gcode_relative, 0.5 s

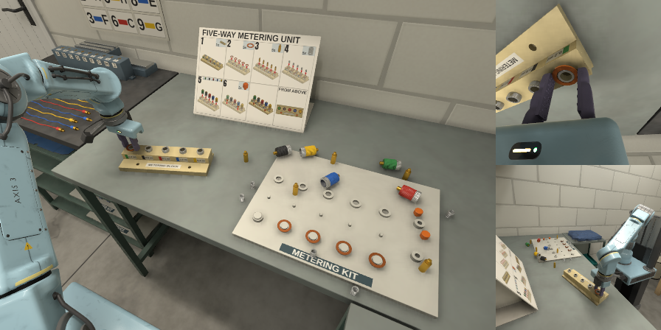R 549 331 59, -1 0 -100, 0 100 0, 33. Base. Camera 118 -313 599, 63 33 -70, 42 -91 -5

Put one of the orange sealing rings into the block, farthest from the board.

G91 G1 X-0.5 Y-0.2 Z-4.6 A0.0 B0.0 C0.0 S31.0
